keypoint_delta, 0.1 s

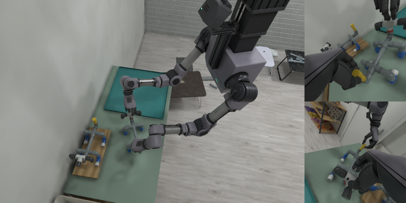R -100 1213 771, -1 100 0, 27 0 -96, 36, tips 15 22 125, 23 73 126, 5 72 126, -11 40 66, -27 38 60. L -48 1242 508, 2 100 5, 97 0 -23, 19, tips 14 -27 124, 22 -61 125, 5 -61 125, -12 -43 56, -28 -40 51. Base. Camera 1428, 2 82 57, 100 -3 0

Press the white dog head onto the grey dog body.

R508501503496500509502500489t500495500i501505500m500505500r500500500l500500500 L499500500488500503517500497t509448470i498527487m500524486r500500500l500500500
